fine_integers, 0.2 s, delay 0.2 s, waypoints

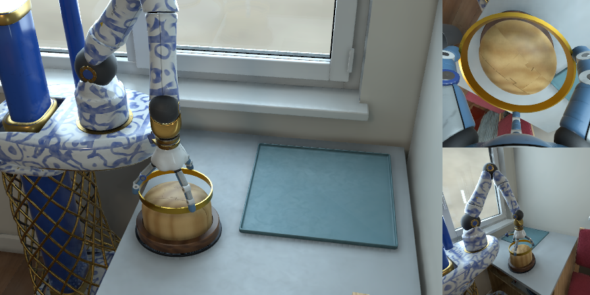R 297 -176 145, 0 1 -100, 97 25 0, 142, tips 0 -95 138, 83 48 137, -83 48 137. Base. Camera 663 -1321 1112, -16 80 -57, 98 18 -2
29715,-17551,14482,-19153,-24803,-179,14210,0,-9509,13777,8303,4820,13730,-8349,4808,13698,0,0,0

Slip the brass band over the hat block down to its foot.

29715,-17551,14082,-19175,-24806,-160,14210,0,-8165,14358,6613,3833,14573,-6573,3787,14557,29,0,0
